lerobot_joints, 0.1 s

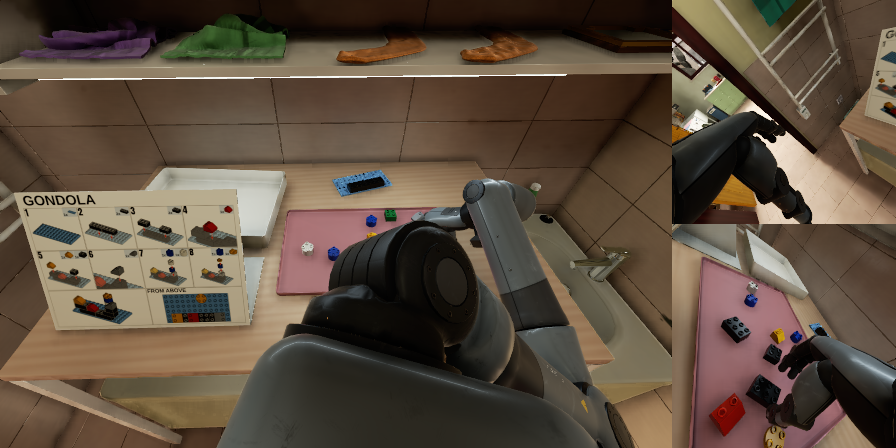R joints -54 -1 77 122 79 -78 -44, -36 -591 57, 1 -1 -100, 89 -45 1, 49, tips 17 14 123, 27 80 125, 6 79 125, -13 40 67. L joints 73 58 -46 123 64 -98 72, 551 87 349, 0 0 -100, -100 0 0, 96, tips 17 13 122, 29 -106 123, 6 -107 125, -18 -107 121. Torso joints 676. Base. Head -75 45. Camera 71 -78 594, 19 -69 -70, -96 -27 0
{"right_j1.pos": -53.7, "right_j2.pos": -1.5, "right_j3.pos": 76.6, "right_j4.pos": 122.0, "right_j5.pos": 78.9, "right_j6.pos": -77.8, "right_j7.pos": -43.9, "right_grip.pos": 52, "right_thumb_x.pos": 16.6, "right_thumb_y.pos": 13.6, "right_thumb_z.pos": 123.1, "right_index_x.pos": 26.5, "right_index_y.pos": 79.8, "right_index_z.pos": 125.1, "right_middle_x.pos": 5.6, "right_middle_y.pos": 79.3, "right_middle_z.pos": 124.6, "right_ring_x.pos": -13.1, "right_ring_y.pos": 40.4, "right_ring_z.pos": 66.6, "left_j1.pos": 73.4, "left_j2.pos": 58.3, "left_j3.pos": -46.0, "left_j4.pos": 122.7, "left_j5.pos": 64.0, "left_j6.pos": -98.2, "left_j7.pos": 72.0, "left_grip.pos": 100, "left_thumb_x.pos": 16.9, "left_thumb_y.pos": 12.7, "left_thumb_z.pos": 122.0, "left_index_x.pos": 29.1, "left_index_y.pos": -106.0, "left_index_z.pos": 123.5, "left_middle_x.pos": 5.6, "left_middle_y.pos": -106.9, "left_middle_z.pos": 124.6, "left_ring_x.pos": -18.0, "left_ring_y.pos": -107.0, "left_ring_z.pos": 121.0, "t1.pos": 676.4, "forward.pos": 0.0, "left.pos": 0.0, "turn_left.pos": 0.0, "pan.pos": -74.6, "tilt.pos": 44.6}

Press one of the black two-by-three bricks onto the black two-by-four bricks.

{"right_j1.pos": -53.7, "right_j2.pos": -1.6, "right_j3.pos": 76.3, "right_j4.pos": 121.6, "right_j5.pos": 78.9, "right_j6.pos": -77.8, "right_j7.pos": -44.6, "right_grip.pos": 51, "right_thumb_x.pos": 16.7, "right_thumb_y.pos": 13.9, "right_thumb_z.pos": 123.1, "right_index_x.pos": 26.6, "right_index_y.pos": 79.1, "right_index_z.pos": 125.1, "right_middle_x.pos": 5.6, "right_middle_y.pos": 78.5, "right_middle_z.pos": 124.6, "right_ring_x.pos": -13.2, "right_ring_y.pos": 40.5, "right_ring_z.pos": 66.5, "left_j1.pos": 73.4, "left_j2.pos": 58.4, "left_j3.pos": -45.9, "left_j4.pos": 122.8, "left_j5.pos": 64.0, "left_j6.pos": -98.2, "left_j7.pos": 72.0, "left_grip.pos": 100, "left_thumb_x.pos": 16.9, "left_thumb_y.pos": 12.7, "left_thumb_z.pos": 122.0, "left_index_x.pos": 29.1, "left_index_y.pos": -106.0, "left_index_z.pos": 123.5, "left_middle_x.pos": 5.6, "left_middle_y.pos": -106.9, "left_middle_z.pos": 124.6, "left_ring_x.pos": -18.0, "left_ring_y.pos": -107.0, "left_ring_z.pos": 121.0, "t1.pos": 676.4, "forward.pos": 0.0, "left.pos": 0.0, "turn_left.pos": 0.0, "pan.pos": -74.6, "tilt.pos": 44.6}
